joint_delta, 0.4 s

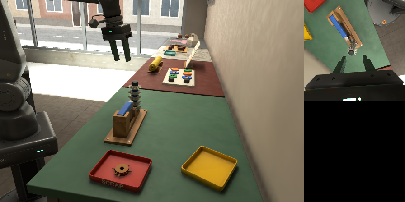R joints -72 10 83 0 75 141, 253 391 1104, 6 20 -98, -93 -35 -13, 51. Torso joints 377. Base. Camera 1023 42 1277, -78 50 -38, 53 85 4

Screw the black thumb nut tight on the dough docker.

R500471506499504474500
